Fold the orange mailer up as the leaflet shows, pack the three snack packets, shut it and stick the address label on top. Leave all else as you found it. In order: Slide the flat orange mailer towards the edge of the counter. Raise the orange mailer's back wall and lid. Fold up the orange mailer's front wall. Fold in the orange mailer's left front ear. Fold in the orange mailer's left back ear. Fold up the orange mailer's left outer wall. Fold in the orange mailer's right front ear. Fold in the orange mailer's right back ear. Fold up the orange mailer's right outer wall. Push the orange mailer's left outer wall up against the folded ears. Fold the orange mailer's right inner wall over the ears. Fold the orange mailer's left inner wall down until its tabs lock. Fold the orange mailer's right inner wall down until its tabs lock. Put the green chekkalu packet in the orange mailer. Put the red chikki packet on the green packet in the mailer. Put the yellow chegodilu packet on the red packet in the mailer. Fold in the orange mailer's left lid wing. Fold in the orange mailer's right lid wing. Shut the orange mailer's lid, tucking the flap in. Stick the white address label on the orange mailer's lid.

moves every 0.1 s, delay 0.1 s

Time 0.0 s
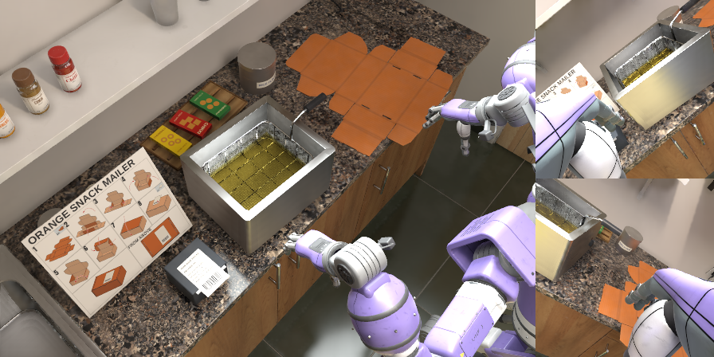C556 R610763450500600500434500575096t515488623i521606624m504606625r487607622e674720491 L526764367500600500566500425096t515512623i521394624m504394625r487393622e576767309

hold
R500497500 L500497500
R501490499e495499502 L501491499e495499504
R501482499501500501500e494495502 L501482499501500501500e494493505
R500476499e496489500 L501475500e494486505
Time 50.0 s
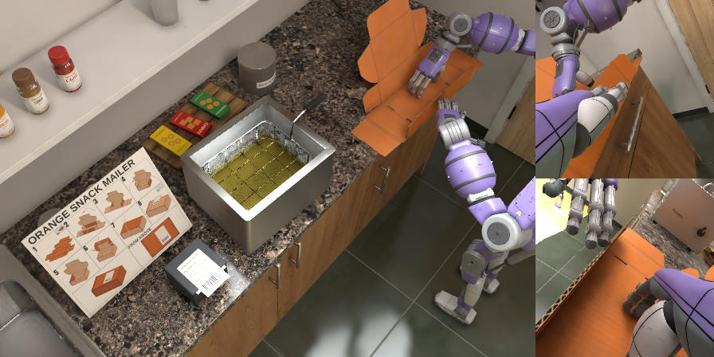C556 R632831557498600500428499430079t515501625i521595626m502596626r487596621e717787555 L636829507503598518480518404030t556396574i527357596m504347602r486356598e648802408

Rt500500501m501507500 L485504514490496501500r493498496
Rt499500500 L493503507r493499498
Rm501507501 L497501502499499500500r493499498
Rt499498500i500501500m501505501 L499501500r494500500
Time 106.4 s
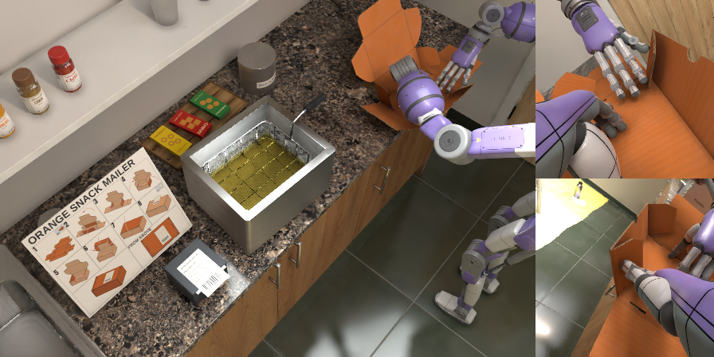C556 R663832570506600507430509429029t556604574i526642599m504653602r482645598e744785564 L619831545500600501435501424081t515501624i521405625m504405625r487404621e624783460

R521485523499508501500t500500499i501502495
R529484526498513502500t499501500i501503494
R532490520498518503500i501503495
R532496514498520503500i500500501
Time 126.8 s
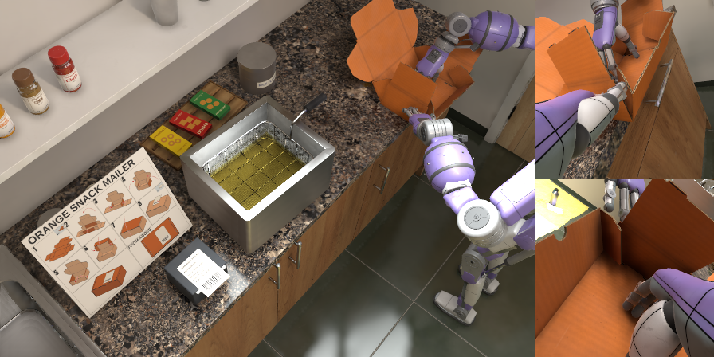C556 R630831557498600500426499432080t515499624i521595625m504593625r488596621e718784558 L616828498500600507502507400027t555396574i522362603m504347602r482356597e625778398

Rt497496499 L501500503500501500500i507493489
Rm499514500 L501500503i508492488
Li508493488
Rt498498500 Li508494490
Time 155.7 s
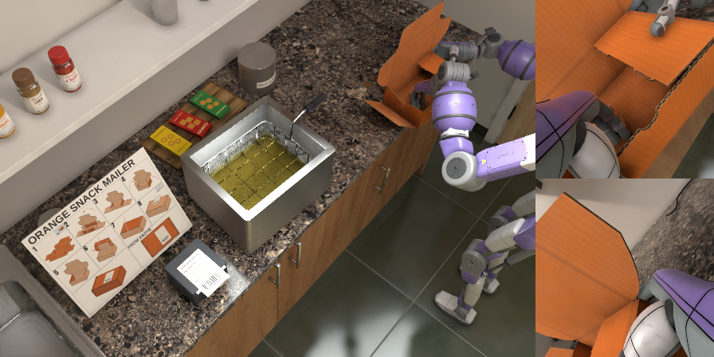C556 R635817570433505426427514567096t526489623i520594628m504607625r487607621e739806538 L628826529509598481542479412057t515489625i521417626m504416625r487420622e630794445

Rt489502500i500507498 L500461492512503505500i500495500
Rt488502500i500509497 L496466492513505505500r500495500
Rt487502500i501511497 L490473489512508504500
Ri501511496 L482479484510512503500
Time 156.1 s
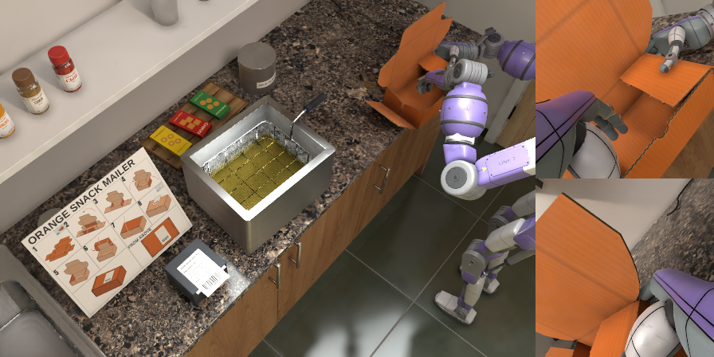C556 R635817569433505425427514566096t526490622i520595627m504607625r487607621e739806538 L628809526501600499539499408072t515496625i521410626m504410625r487409621e627792436

Rt486502500i501509497 L473483480508515502500
Ri500505498 L468486478506517501500
Rt486502500 L465488476505518500500
Rt485503500 L464489476504518500500
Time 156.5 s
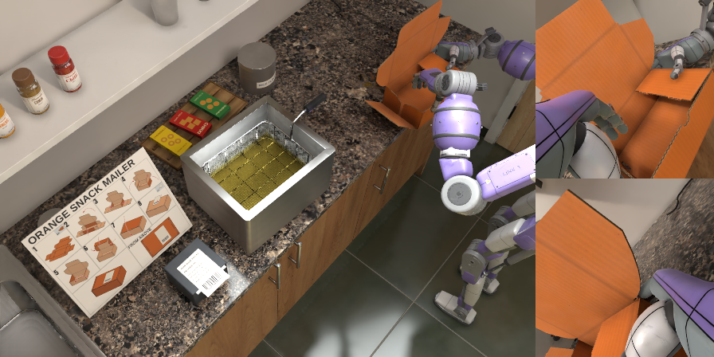C556 R635817569434505425427514566096t524490622i521602625m504607625r487607621e739806538 L618801518498599511518512402072t515497625i521410626m504409625r487409622e622785420

L462491474505517500500
Rt485503500 L460496473507515499500
Ri501505498 L457501470509514499500
Rt485503500i501506498 L455504469510513498500
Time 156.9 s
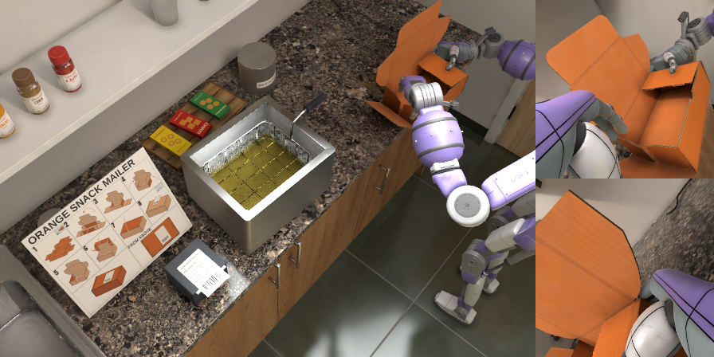C556 R635817569434505425427515566096t523491622i520602625m504607625r487607621e739806538 L603797507502598519493519402072t515497625i521409626m504409625r487409622e619776407

L454507468510512498500
Rt484503500i500504499 L454508469510512498500
Ri500501500 L464506476508510499500
Ri500499500 L484503489
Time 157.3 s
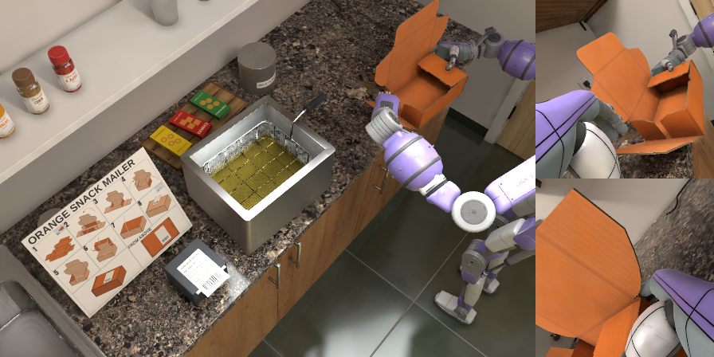C556 R635817569433505425427515566096t523491623i521607624m504607625r487607621e739806538 L583799494510594533477535409072t515497625i521409626m504409625r487409622e619775405

hold
L501501501
Rt484503500
hold
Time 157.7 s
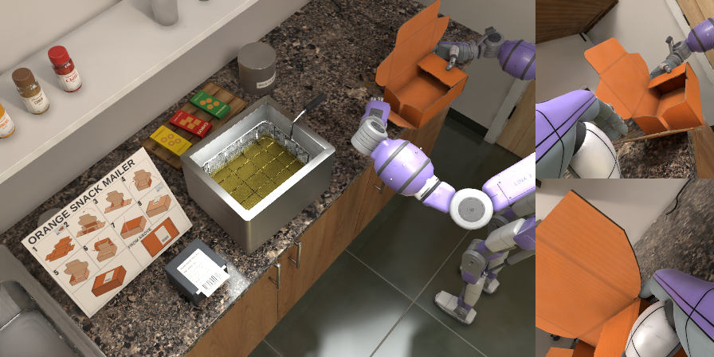C556 R635817569433505426427515566096t522490623i521603625m504607625r487607621e739806538 L579800491511593536473537411072t515497625i521409626m504409625r487409622e619775406

Ri500504498
Ri500505498 L500501501
Rt484505500 L499501501
Rt485504499i500505498
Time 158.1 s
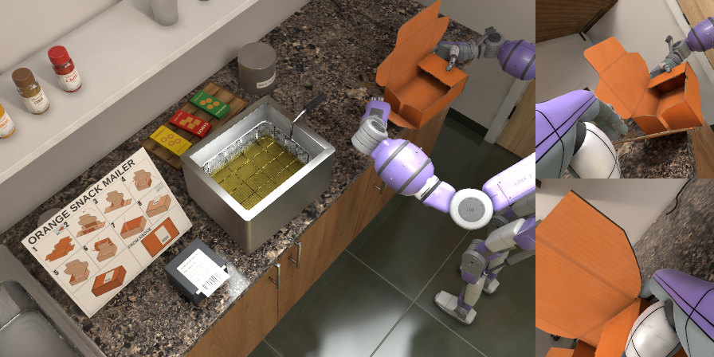C556 R635816569433505426427515566096t521489623i521604625m504607625r487607621e739806538 L579800491511593536473537411072t515497625i521409626m504409625r487409622e619775406

Ri500505498
Rt488504500i500505498
hold
Rt489504500i500502499
Rt490503500i500501500
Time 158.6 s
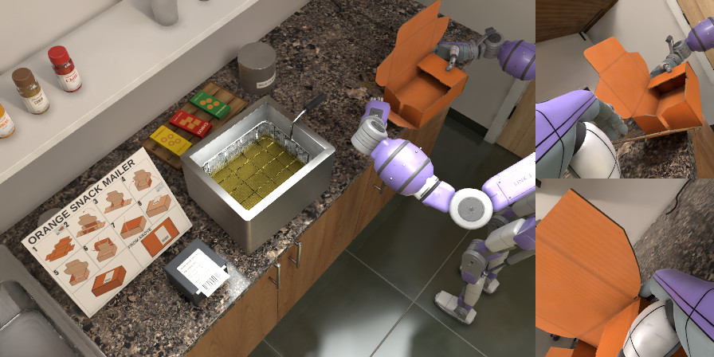C556 R635817569433505426427515566096t522490623i521606624m504607625r487607621e739806538 L579800491511593535473537411072t515497625i521409626m504409625r487409622e619775407

Rt490503500
Rt491502500i500501500
hold
Rt489502500
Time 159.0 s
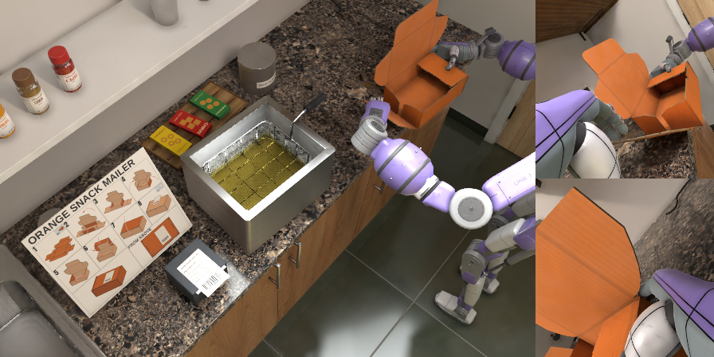C556 R635817569433505425427515566096t525490623i521606624m504607625r487607621e739806538 L579800491511593535473537411072t515497625i521409626m504409625r487409622e619775407

Rt488502500
Rt487502500
hold
Rt486502500
Ri501501500
Rt486503500
Rt486503500
Rt485503500
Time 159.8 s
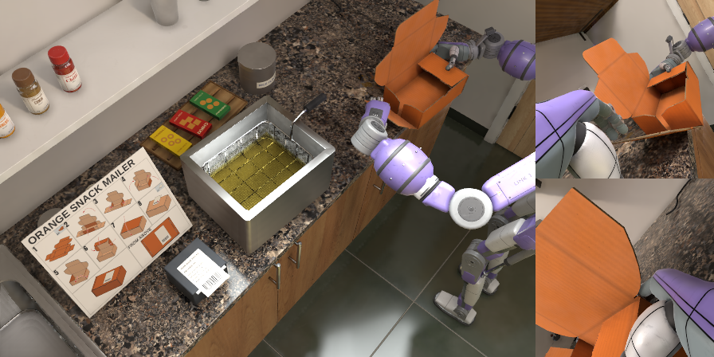C556 R635817569433505425427515566096t524490622i522606624m504607625r487607621e739806538 L579800491511593535473537411072t515497625i521409626m504409625r487409622e619775407

Ri499500500
hold
Rt485503500
Rt484503500
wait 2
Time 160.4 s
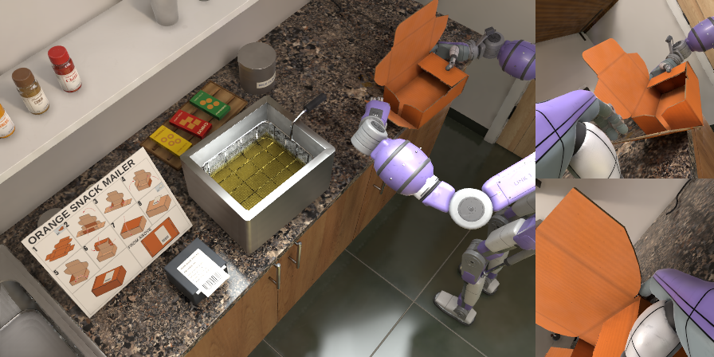C556 R635817569434505425427515566096t523490623i521606624m504607625r487607621e739806538 L579800491511593535473537411072t515497625i521409626m504409625r487409622e619775407

Rt484503500
Ri501499500
hold
hold
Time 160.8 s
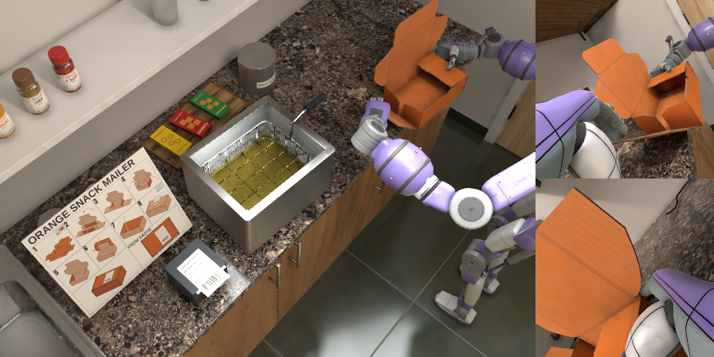C556 R635817569433505425427515566096t523490623i521605624m504607625r487607621e739806538 L579800491511593535473537411072t515497625i521409626m504409625r487409622e619775407

Ri500501500
hold
hold
hold
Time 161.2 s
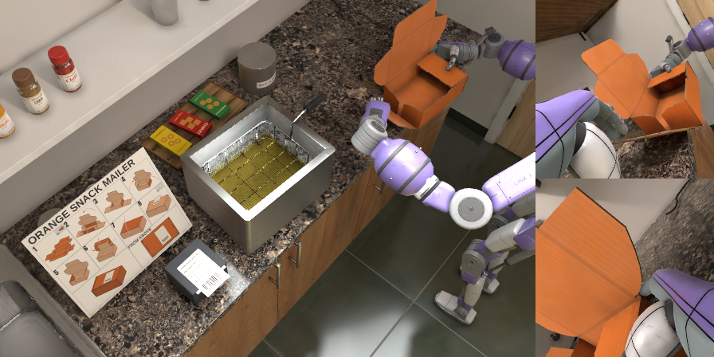C556 R635817569433505426427515566096t522490623i522607624m504607625r487607621e739806538 L579800491511593535473537411072t515497625i521409626m504409625r487409622e619775407

hold
hold
Rt485504500i499498501
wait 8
Rt486504500
hold
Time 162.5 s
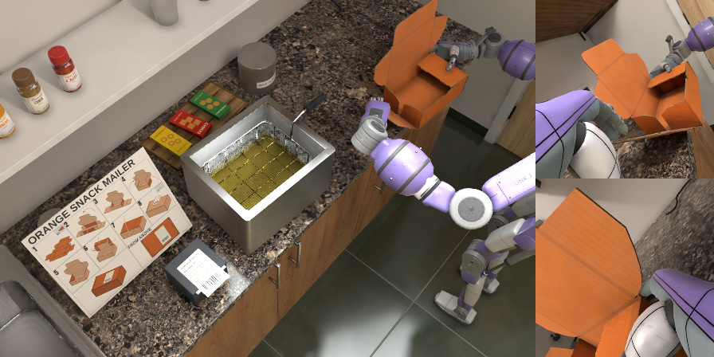C556 R635817569433505426427515566096t522489623i522606624m504607625r487607621e739806538 L579800491511593535473537411072t515497625i521409626m504409625r487409622e619775407

Ri501500500
Rt487503500
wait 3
Rt487504500i499500500
Rt488504500
hold
Rt489503500
Ri500499500
Rt489502500
hold
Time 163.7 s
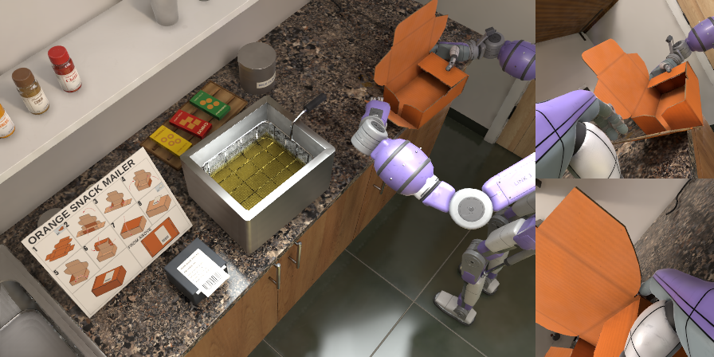C556 R636817569433505425427515566096t524490623i521605624m504607625r487607621e739806538 L579800491511593535473537411072t515497625i521409626m504409625r487409622e619775407

hold
hold
hold
Rt487503500
hold
Rt487503500
hold
hold
Rt487503500
hold
Rt486503500
hold
hold
Rt486503500
hold
hold
Rt485503500
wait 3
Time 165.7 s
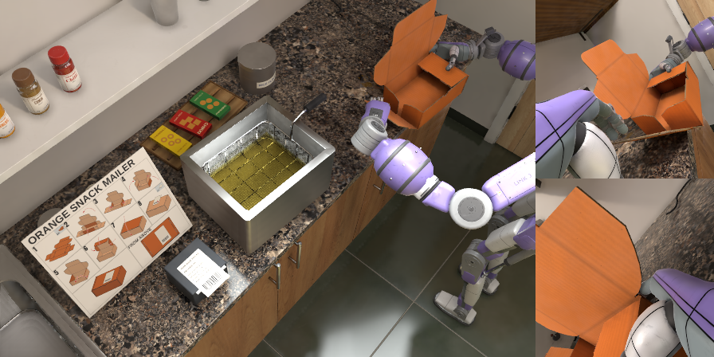C556 R635817569433505425427515566096t523490623i521605624m504607625r487607621e739806538 L579800491511593535473537411072t515497625i521409626m504409625r487409622e619775407

hold
Rt485503500
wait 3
Rt485504500
hold
Rt485504500
hold
R500507500t485507501i500497501m500496500r500496500
R499507500
R498507501
R498507502
R497507502t486510502i500497500m500497500r500498500
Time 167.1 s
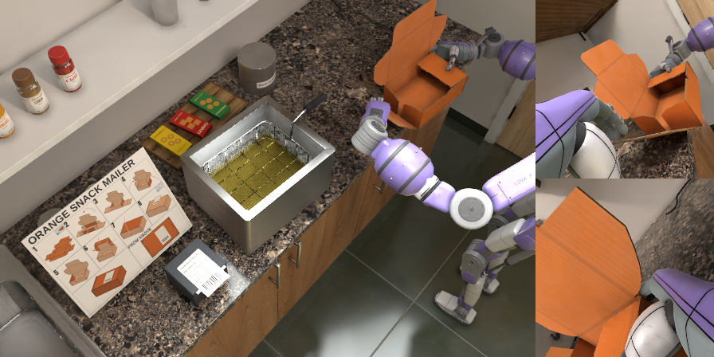C556 R635817569434505425427515566096t523489623i521603625m504603625r487603621e739805538 L579800491511593535473537411072t515497625i521409626m504409625r487409622e619775407

R497507503t486510502
Ri500499500
hold
R499508501
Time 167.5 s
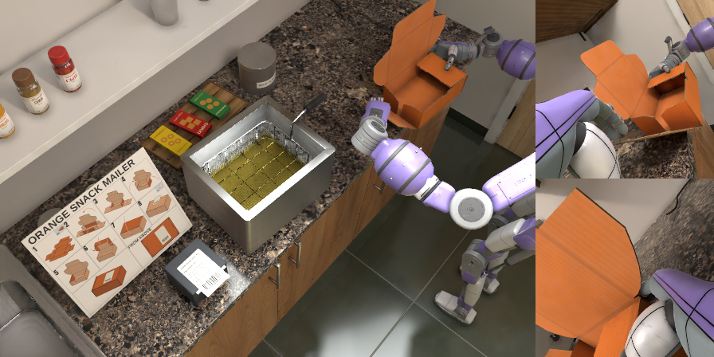C556 R635817570433505426427515566096t523489623i521600625m504600625r487601621e738805538 L579800491511593535473537411072t515497625i521409626m504409625r487409622e619775407

hold
R499507501
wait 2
Rt488509502i500497501m500499500r500498500 L499515499503501499500
R500507501t491512502i500495501m500498500r500496500 L498529497506501498500
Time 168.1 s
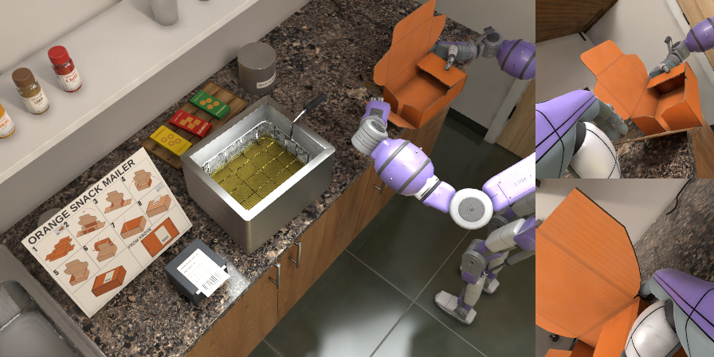C556 R634817570433505426427515566096t524489623i521601625m504600625r487601621e738805538 L579800491511593535473537411072t515497625i521409626m504409625r487409622e619775407

R500507500t492516503i500493501m500496500r500497500 L498533498506501498500
Rt491517503i500494501 L499529500505502498500
R500506500t490515502i500495500m500497500r500495500 L502525503504502499500
R500506500m500498500 L504521506504502499500
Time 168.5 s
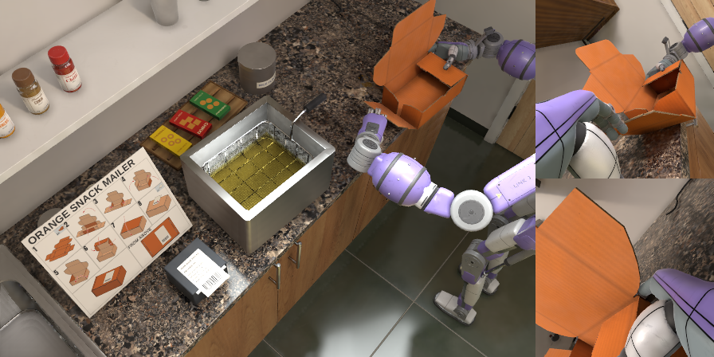C556 R635817569434505425427515566085t526495625i521594626m504596625r487598621e738805538 L579813490515589544472546416073t515497625i521409626m504409625r487409622e622782410

R500506500t490513501i500496500m500498500r500495500 L508512511504503498500
R500506500t489512501i500496500m500497500 L512504516504504498500
R500506500t489512500 L515498520505505498500
R500506500t489512500i500496500m500497500 L516495521507507497500
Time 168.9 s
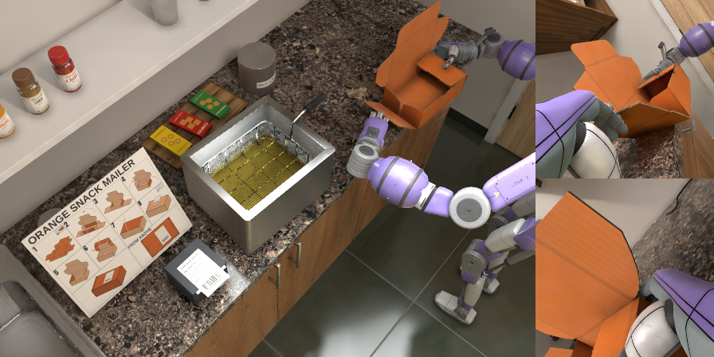C556 R635817569434505425427514566077t527500625i521591626m504594625r487594621e739806538 L583817495519586548469552420073t515497625i521409626m504409625r487409622e623785414

R500506499t489510500 L517494523509509496500
Rt493507501m500498500 L518494525509511495500
R501506499t492504501i500499500 L519497525508512495500
Rt492500500i500502499m500500501r500499500 L519500526507513496500
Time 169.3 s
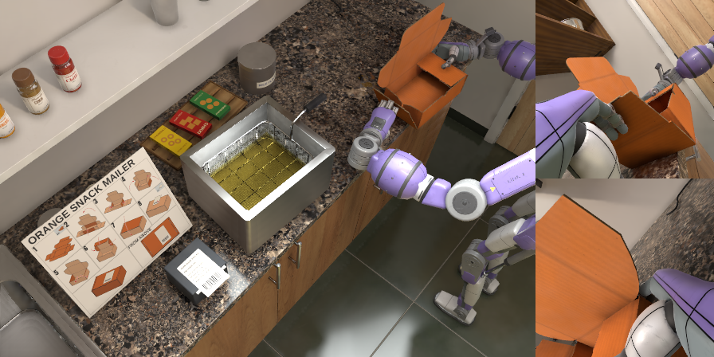C556 R635817569433505426427514566071t527504625i521589626m504592625r487593621e739806538 L591814504530578555463562431072t515497625i521409626m504409625r487409622e624788422

R501506499t492497500i500503500m500501500 L520501527504514498500
Rt491497500i500503500 L519499526502513499500
Rt489497500 L512499516501508500500
Rt487498500r500499501 L504500505500503500500
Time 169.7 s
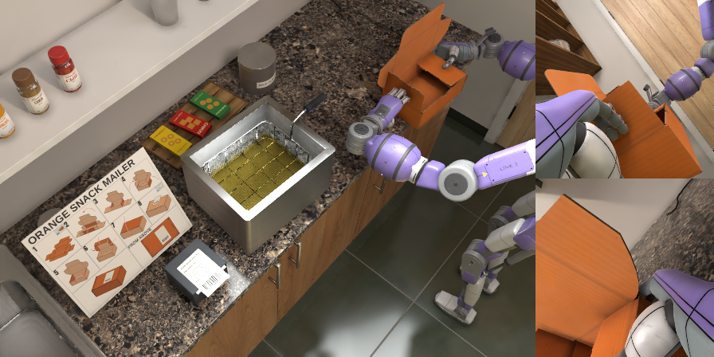C556 R635817569433505426427514566075t528502625i521592626m504593625r487594621e739806538 L600814516544573553453569444072t515497625i521410626m504409625r487409622e622788436

Rt485499500
Rt484499499
Rt486503500i500499500m500499500
Rt489508500i500497500m500497500 Li500499500
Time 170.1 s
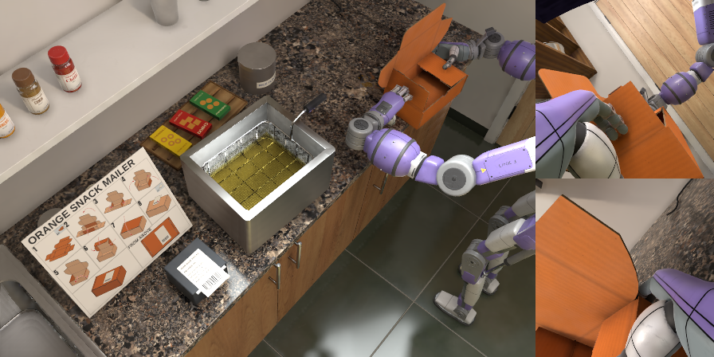C556 R635817569433505426427514567077t526500625i521592626m504593625r487594622e739806538 L601814517545573552452569446072t515497625i521410626m504409625r487409622e622787438

Rt493510501i500495500 L501500502t500498500i500502500m500503500r500503500
Rt492506500i500498500m500498500 L506500509500501501500t500496500i500503500m500504500r500504500
Rt492499500i500502500m500501500r501500500 L511501517501502502500i500504500m500505500r500505500
R500506500t491495500i500505500m500502500r500501500 L512501522503503506500t500496500i500504500m500505500r500505500e502501507
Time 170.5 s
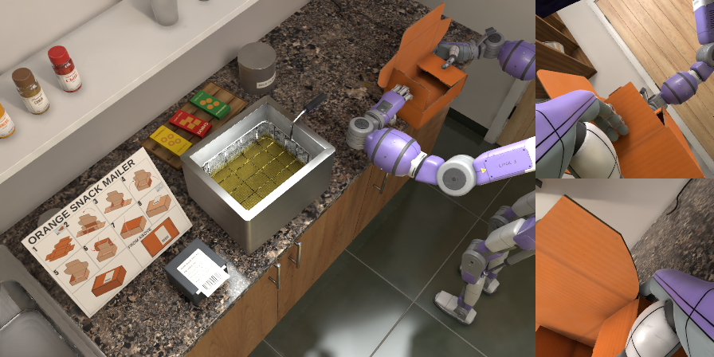C556 R635817569433505426427514567071t527505624i521590626m504592625r487594622e739806538 L602813519545573552451569446066t515495625i521414626m504412625r487412622e623788440

Rt491494500m500502500 L512502523504502512500t500497500i500503500m500505500r500505500e502502505
R500506499t489495500m500502500 L509503520503501517500t500496500e504504498
R500506499t486496500m500501500 L507503517502499521500t500494500i500503500m500504500r500504500e503504493
Rt485497499 L506505514500497523500t500496500i500505500m500505500r500505500
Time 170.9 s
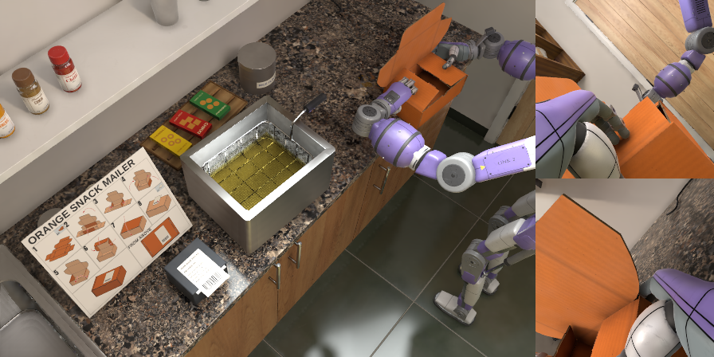C556 R635817569433505426427514566079t527500624i521594626m504594625r487595622e739806538 L606814527535576554439562451058t515491625i521418625m504418625r487417622e623788441

Rt483499499 L504504511498496524500t500496500m500505500r500505500
Rt481500499 L503506508496494523500t500496500i500505500
Rt479499499 L502506507496493522500t500496500i499500500m500505500r500505500
Rt478500498 L502509506496493522500t500496500m500505500r500505500
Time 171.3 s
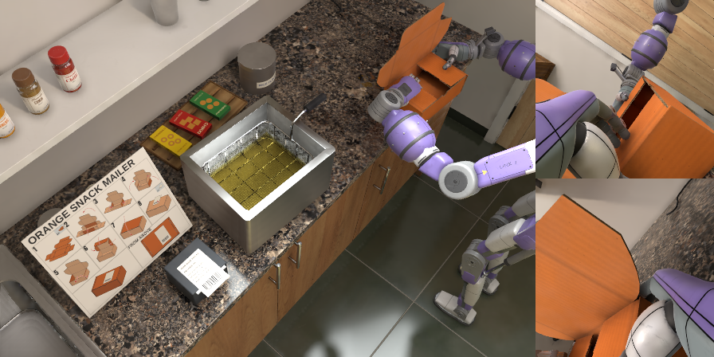C556 R635817569433505425427515566081t525498624i521594626m504594625r487595622e739806538 L607815531504584553425538446049t515486625i521420625m504423625r487422622e624789435

Rt476501498 L501510505496493522500t500496500m500505500r500505500
Rt475501497 L500514503497492521500t500495500i501500500m500504500r500504500
Rt474501497 L499518501499493517500t500495500m501500500
Rt475502496 L497523500499495511500t500499500i500501500m500501500r500501500
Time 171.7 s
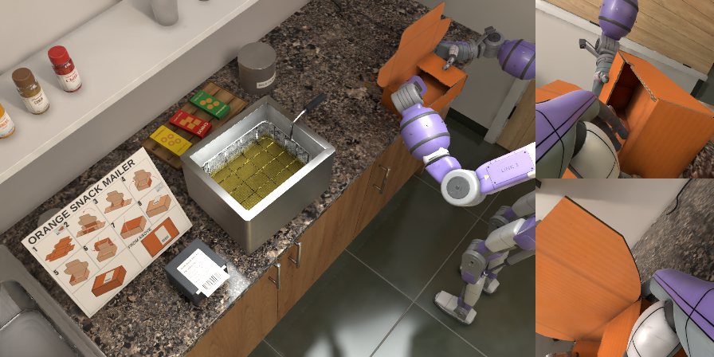C556 R635816569433505426427515566081t521498625i521594626m504594625r487595622e739805538 L606819533472583548423511437042t515481625i521419625m504428625r487428622e625791430

L496524499t500494499i500504500m500503500
Rt476502496 L496515499m500504499
L497506498t500494499i500505500m500505499r500501500
Rt478501497 Lt500494499i500505500m501505499r500503500
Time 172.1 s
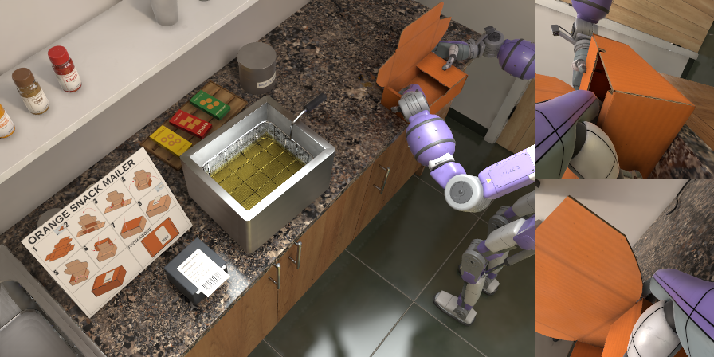C556 R635816569433505426427516567080t518499624i521594626m504594625r487595622e739805538 L605827533462580546425503434035t515475624i521422625m504428625r487429622e628793428

Lt500494498i500505499m501506499
L498499500t500493498i500505499m500506499r500503500
L498498500t501493498i500505499m500506499
L499497500t500493499m500506499
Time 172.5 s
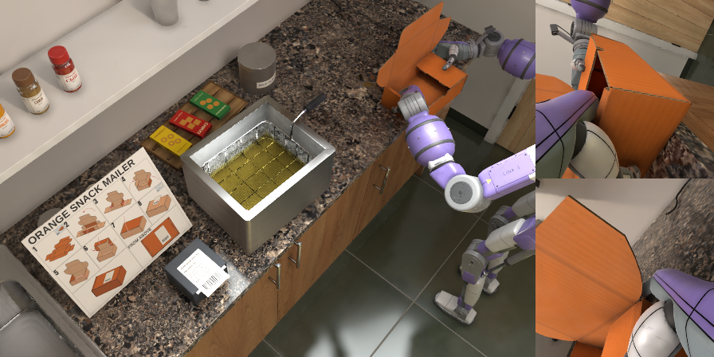C556 R635816569433505426427516567081t518498624i521594626m504594625r487595622e739805538 L605827532462580546425503433026t516470623i521427625m504431625r487432622e628793428

Lt500492499i500504500m500506499r500501500
Lt500490498i500504500m500507499r500502500
Lt501488497i500505499m500507498r500503500
Rt478502498 Lt501487496i500505499m500508498r500503500
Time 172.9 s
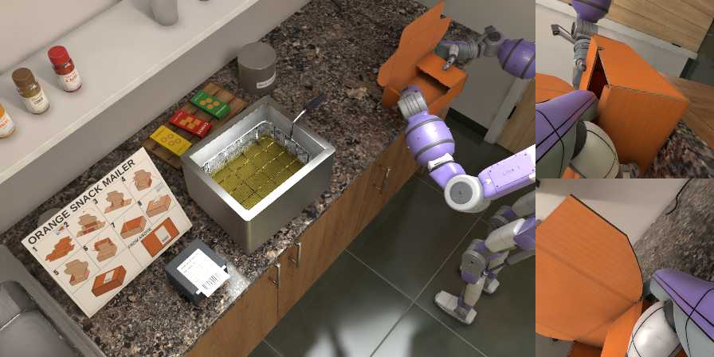C556 R635816569433505426427516566081t518498624i521594626m504594625r487595622e739805538 L604826532462580546425503433020t516468623i521431625m504434626r487434622e627793428

L500500501t501486496i500506499r500503500
Rt478503498 Lt501485495i500505499m500507498
Lt501484495i500505499m501507498r500502500
Rt478505497 L502499502501500500500t502483494i500505499m501507498r500502500
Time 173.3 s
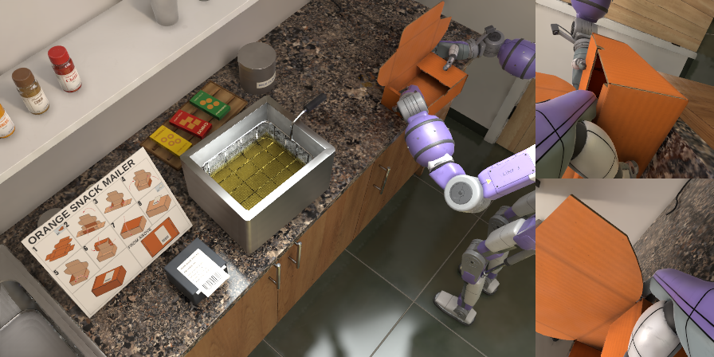C556 R635816569433505426427516566083t518497625i521594626m504594625r487595622e739805538 L604826532462580546425502433012t516465623i521437624m504439625r487438622e627793427

Rt478506497 Lt502482494i499505499r500502500
Lt502481493i499504499m500507498r500503500
Rt478506497 Lt502479492i500504499
L503500503t502478491i500504499m500507497r500503500
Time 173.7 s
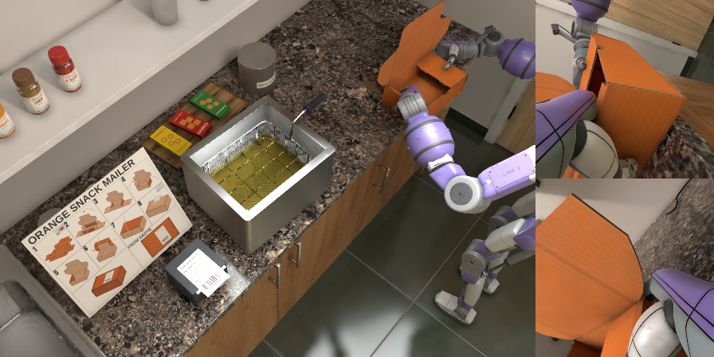C556 R635816569434505425427516566081t518498624i521594626m504594625r487595622e739805539 L603826531461580546426502433005t516462623i520442623m504442625r487440622e627793427

Lt503477490i500505499m500508497
L503499504t503475489i500506498r501505498
Rt478505497 L503498505t503474488m500509496
L503498505t503473488i500506498
Rt477505498 L503497505500501499500t503472487
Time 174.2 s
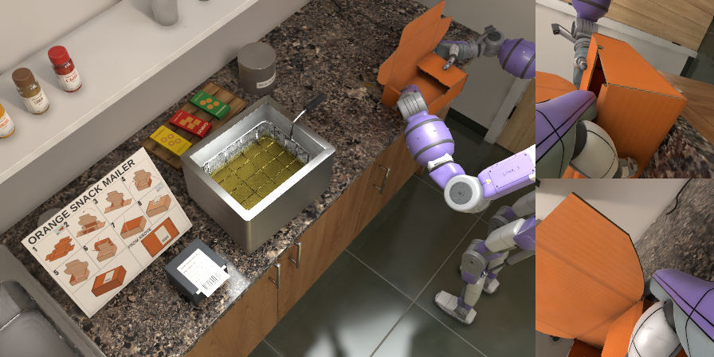C556 R635816569434505425427516566080t518499624i521594626m504594625r487595622e739805539 L603826532461580546426502433004t515463623i521443623m503443625r488442622e627793428

L503497505t504471486i499506498m501509496
L503497505t504470485i499507497
Rt477506497 Lt504469484
Rt478507497 Lt504468483i500508497m501510495
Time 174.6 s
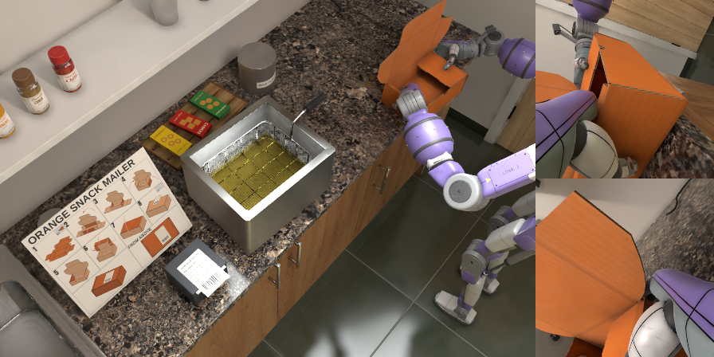C556 R635816570434505425427516566081t517498625i521594626m504594625r487595622e739805539 L603825532462580546425502434004t515463623i520444623m504443625r488442622e627792428

Lt505467483r500505498
Lt505466482i500509496
Rt477507497 Lm501511494
Lt505466481
R500510497t477505498i500502500m500502500r500502500
R500507498 L504500504
R500504498m500501500 L504501504
R499502498t479505497 L504502504t505466482
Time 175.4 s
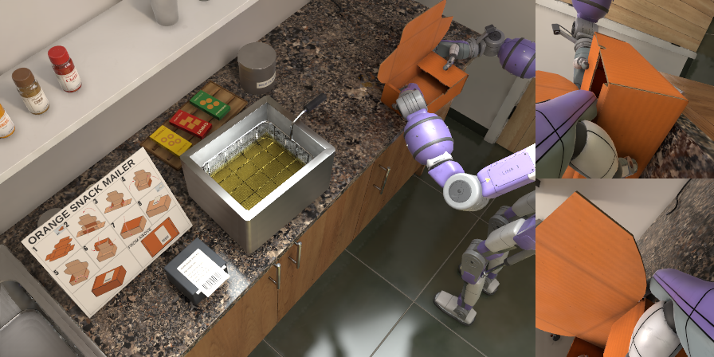C556 R635815570434506425427516566083t515498624i521596626m504596625r487596622e739805539 L603825533462580546425502434003t515462623i520444623m504443625r487442622e627792429

R498502499501500502500 L504502503
R496503501501498502500t485504498 L503501503501499500500
R494505503501497502500t488504498 L502500503501497500500
R493505505501497502500t491505499 L501500503500496499500
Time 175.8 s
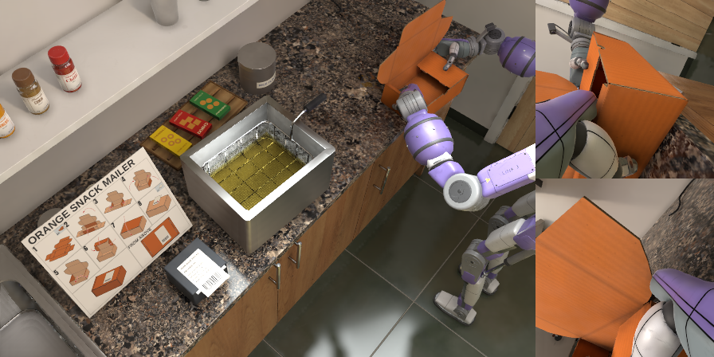C556 R634814570435505424425515565084t506497623i521596626m504596625r487597622e738804540 L603826533461580546426502433003t516462623i520443623m504443625r487442622e627793428

R492506504501496501500t493506499 L500500503500496499500
R492506504501496501500t495506500 L499500503501496500500
R492505504501497501500t496506500 L500500502501496500500
Rt497506501 L500500502
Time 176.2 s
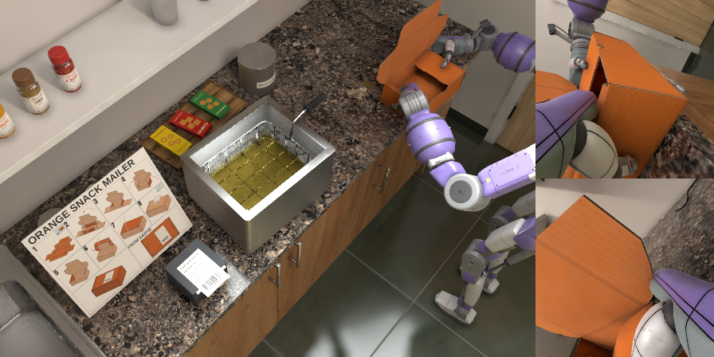C556 R632814572440505420422515560084t508497623i521596626m504596625r487597622e732801544 L603826533458580544429502429003t516461623i520443623m504443625r487442622e628793428

Rt498505501
Rt499505501 L501500501500499499500
Rt499504501
Rt499504500
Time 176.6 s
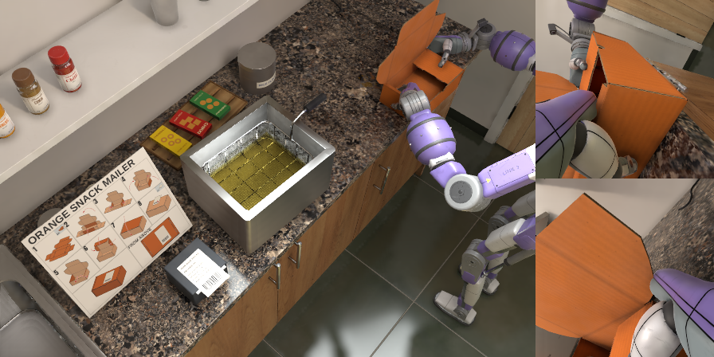C556 R631814572440505420421515560082t510499624i521596626m504596625r487597622e731801544 L603826533458580543430502428003t516461623i520443623m504443625r487442622e628793429

Rt499503500
Rt501501500i500499500m500499500
Rt502505501i500496500m500498500
Rt502507501i500495501m500497500
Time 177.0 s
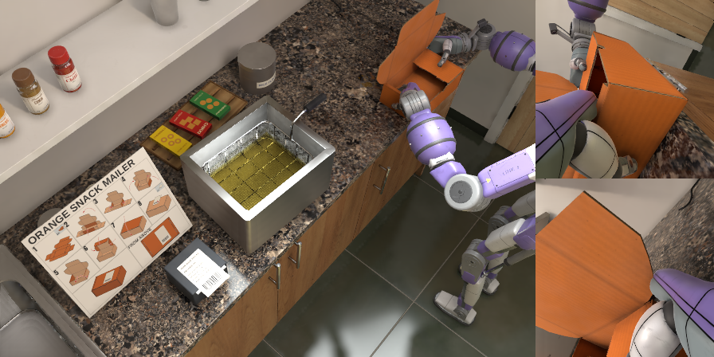C556 R631814572440505420421514560080t514500625i521595626m504595625r487597622e731801544 L603826533458580543430502428003t516461623i520443623m504443625r487442622e628793429

Rt501505500m500497500r500494500
Rt499501500i500499500r500492500
hold
Rt498498499r500501500 L500501500t503471485i500508497r501506497
